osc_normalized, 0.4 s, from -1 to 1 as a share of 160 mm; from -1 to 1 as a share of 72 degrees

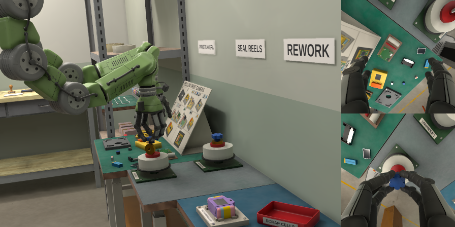R 496 -113 137, 0 0 -100, 42 -91 0, 7, tips 19 -13 145, 18 11 146, -18 12 145, -18 -17 146. L 601 59 167, 0 -1 -100, -96 -27 0, 126, tips 18 74 147, 18 -74 147, -18 -74 147, -18 74 147. Base. Camera -178 -1411 485, 50 85 -18, 85 -51 -8

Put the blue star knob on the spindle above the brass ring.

[-0.004, -0.012, -0.047, 0.000, 0.000, 0.000, 1.00, 0.000, 0.000, 0.000, 0.000, 0.000, 0.000, 0.000, 0.000, 0.000, 0.000, 0.000, 0.000, 0.000, 0.000, 0.000, 0.000, 0.000, 0.000, -1.00, 0.000, 0.000, 0.000, 0.000, 0.000, 0.000, 0.000, 0.000, 0.000, 0.000, 0.000, 0.000, 0.000, 0.000, 0.000]
